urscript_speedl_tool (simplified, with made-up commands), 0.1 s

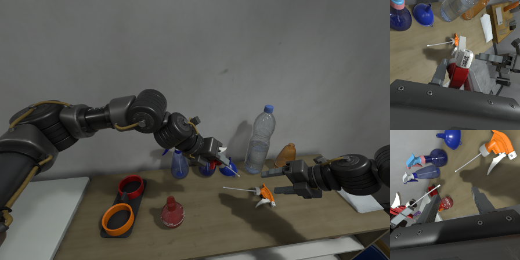R 250 447 359, -61 67 42, 65 73 -23, 68. L 82 386 391, 66 72 21, 71 -52 -48, 32. Camera 631, 0 56 83, 100 0 0

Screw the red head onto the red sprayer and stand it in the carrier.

right: speedl(in_tool([-0.161, -0.040, 0.216, 0.45, 0.09, -1.73]), a=5)
right: rq_move(9)
left: speedl(in_tool([-0.100, -0.070, -0.182, 0.80, -0.84, 0.57]), a=5)
left: rq_move(255)
